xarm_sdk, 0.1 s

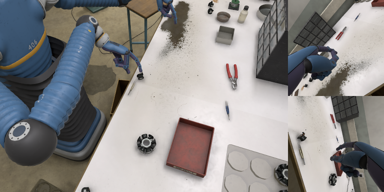R 564 10 159, 25 -36 -90, 91 40 9, 0, tips 26 67 139, 24 121 139, 6 31 67, -8 25 65. L 622 409 191, 0 0 -100, -100 0 0, 0, tips 35 -90 107, 30 -118 142, 5 -31 68, -8 -28 61. Camera 866 -547 858, -20 55 -81, 94 33 -1
right.set_servo_cartesian([564.0, 9.7, 159.3, 174.3, 25.5, 111.1])
right.set_gripper_position(0)
right.move_thumb(26.3, 67.1, 139.0)
right.move_index(24.0, 120.5, 139.3)
right.move_middle(5.8, 30.6, 67.3)
right.move_ring(-7.8, 24.6, 64.6)
left.set_servo_cartesian([621.5, 408.8, 190.5, 179.8, -0.1, -89.9])
left.set_gripper_position(0)
left.move_thumb(34.9, -90.1, 106.5)
left.move_index(29.9, -118.1, 141.6)
left.move_middle(5.2, -30.9, 67.5)
left.move_ring(-8.5, -28.3, 61.4)

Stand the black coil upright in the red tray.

right.set_servo_cartesian([552.8, 52.4, 138.7, 174.4, 31.6, 116.7])
right.move_thumb(25.3, 61.1, 140.9)
right.move_index(24.0, 120.7, 139.2)
right.move_middle(5.8, 30.0, 67.6)
right.move_ring(-8.8, 25.9, 63.3)
left.set_servo_cartesian([621.7, 408.6, 190.3, 179.9, -0.1, -89.9])
left.move_index(30.0, -117.9, 141.7)
left.move_middle(5.1, -30.9, 67.3)
left.move_ring(-8.4, -28.1, 61.3)
